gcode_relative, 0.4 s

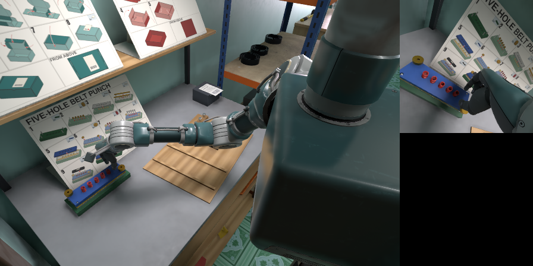R 598 -182 89, 2 -1 -100, 93 -36 2, 14, tips 15 27 125, 15 67 126, 6 43 74, -10 40 66, -21 39 59. Base. Camera 141 264 736, 20 -73 -66, -96 -29 3

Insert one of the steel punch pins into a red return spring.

G91 G1 X-48.7 Y-79.3 Z2.3 A0.3 B0.1 C-1.3 S14.7
